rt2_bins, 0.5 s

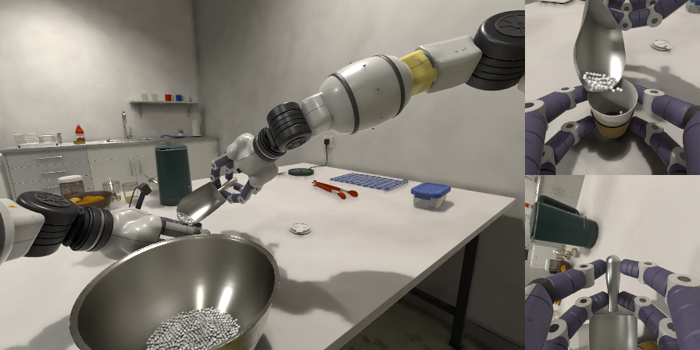R 944 198 173, 81 18 -55, -43 -46 -78, 17, tips 30 -20 234, 29 23 234, -29 19 234, -29 -17 233. L 848 352 54, 41 -77 -48, -88 -47 0, 54, tips 29 40 234, 29 -40 234, -29 -40 234, -29 40 234. Camera 196 455 372, 87 -45 -21, -47 -88 -3

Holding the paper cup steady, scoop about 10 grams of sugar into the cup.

0 125 130 134 139 89 136 252 128 128 128 128 128 128 128 128 128 128 128 128 128 128 128 128 128 128 205 128 128 128 128 128 128 128 128 128 128 128 128
